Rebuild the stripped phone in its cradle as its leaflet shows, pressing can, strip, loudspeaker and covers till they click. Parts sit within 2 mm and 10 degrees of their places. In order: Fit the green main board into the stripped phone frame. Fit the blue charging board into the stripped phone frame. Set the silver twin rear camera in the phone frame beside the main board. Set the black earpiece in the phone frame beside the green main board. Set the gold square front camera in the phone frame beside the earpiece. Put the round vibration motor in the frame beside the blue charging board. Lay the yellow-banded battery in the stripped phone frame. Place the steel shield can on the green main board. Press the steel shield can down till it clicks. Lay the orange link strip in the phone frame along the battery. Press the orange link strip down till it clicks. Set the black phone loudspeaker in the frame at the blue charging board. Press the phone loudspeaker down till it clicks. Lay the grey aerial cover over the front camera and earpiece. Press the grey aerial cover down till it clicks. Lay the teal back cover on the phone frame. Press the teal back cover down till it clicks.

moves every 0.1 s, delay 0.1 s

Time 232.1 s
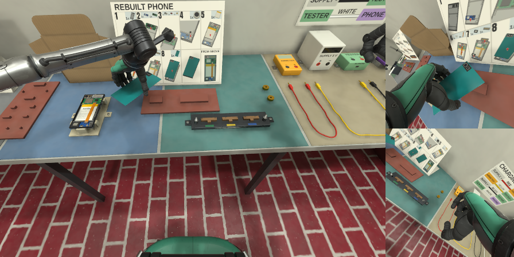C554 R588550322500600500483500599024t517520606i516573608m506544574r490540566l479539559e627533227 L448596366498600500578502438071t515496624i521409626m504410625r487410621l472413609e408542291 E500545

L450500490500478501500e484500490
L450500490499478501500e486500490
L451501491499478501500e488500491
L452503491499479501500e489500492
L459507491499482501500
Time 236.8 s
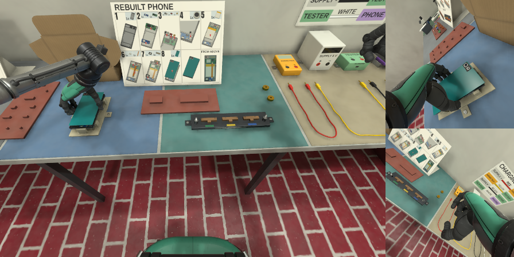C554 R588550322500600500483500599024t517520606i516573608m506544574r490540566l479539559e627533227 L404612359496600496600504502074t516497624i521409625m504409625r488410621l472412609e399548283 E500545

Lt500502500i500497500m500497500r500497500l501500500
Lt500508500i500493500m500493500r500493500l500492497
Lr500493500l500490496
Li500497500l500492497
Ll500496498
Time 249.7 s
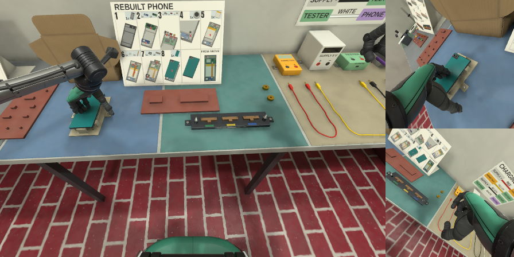C554 R588550322500600500483500599024t517520606i516573608m506544574r490540566l479539559e627533227 L416610354506600498594494468090t515506624i521401626m504401625r488400621l473403606e390547276 E500545

hold
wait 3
L500501500
L500503500
hold
L500502500
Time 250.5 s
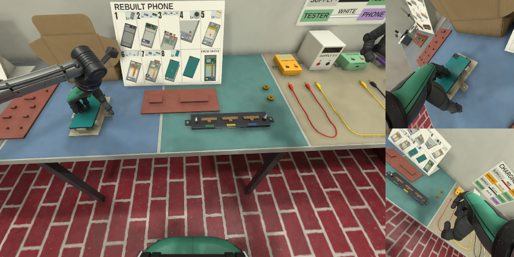C554 R588550322500600500483500599024t517520606i516573608m506544574r490540566l479539559e627533227 L416610354506600498595494468090t515506624i521401626m503402625r488400621l473403606e391547276 E500545

Lm501499501
hold
L500502500
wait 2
L500503502500501498500
L500503503m501498500
hold
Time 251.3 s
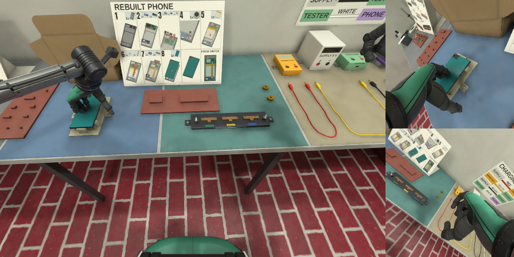C554 R588550322500600500483500599024t517520606i516573608m506544574r490540566l479539559e627533227 L416610355506600498594494468090t515506624i521401626m504402625r488400621l473403606e391547276 E500545

hold
L500503501
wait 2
L501503500499501499500
L501503499
Lm501499501
hold
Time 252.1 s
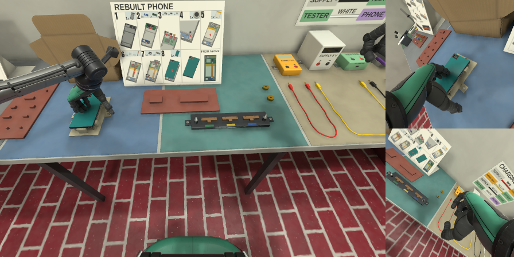C554 R588550322500600500483500599024t517520606i516573608m506544574r490540566l479539559e627533227 L416610355506600498594494467090t515506624i521401626m504401625r488400621l473403606e391547276 E500545

L500503499
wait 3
Lm500500501
hold
hold
L501507499
L501510499
L501514499499500498500
L500517499m500501501
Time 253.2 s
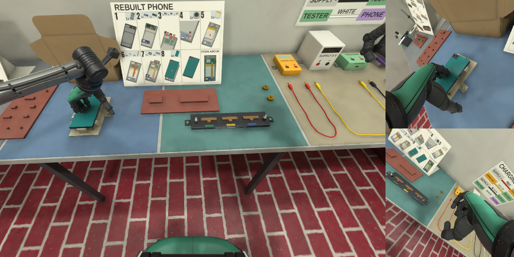C554 R588550322500600500483500599024t517520606i516573608m506544574r490540566l479539559e626533228 L416610355505600499594495467091t515506624i521401626m504400625r488400621l473403606e391548277 E500545

L500519499
L500520499
L500520499m500501503
hold
Lm500502504
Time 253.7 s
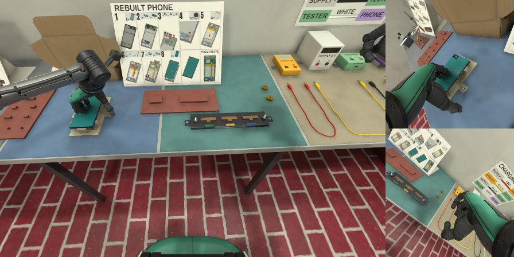C554 R588550322500600500483500599024t517520606i516573608m506544574r490540566l479539559e626533228 L416611356502600500595498467091t515506624i521401625m504400623r488400621l473403606e391549278 E500545

L499518499m501502504
L499509499
L499499499
L499489500m500502504
L500480500
